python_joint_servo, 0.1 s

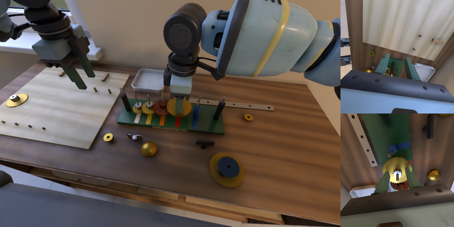R joints 132 7 -93 85 99 -89 -15, 507 31 876, 0 1 -100, -100 -5 0, 42. L joints 137 57 -88 107 101 -101 -37, 495 302 942, 0 -1 -100, 100 4 0, 42. Torso joints 302. Base. Head 9 52. Camera 220 12 1195, 60 10 -79, 16 -99 0
right.servo_j([2.308, 0.128, -1.616, 1.486, 1.721, -1.548, -0.267])
right.gripper.move(0.042)
left.servo_j([2.396, 1.002, -1.528, 1.860, 1.767, -1.755, -0.646])
left.gripper.move(0.042)
torso.move(0.302)
base.move(0.000, 0.000, 0.000)
head.move(0.163, 0.915)

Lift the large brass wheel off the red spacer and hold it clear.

right.servo_j([2.310, 0.128, -1.615, 1.486, 1.722, -1.549, -0.267])
right.gripper.move(0.008)
head.move(0.161, 0.915)
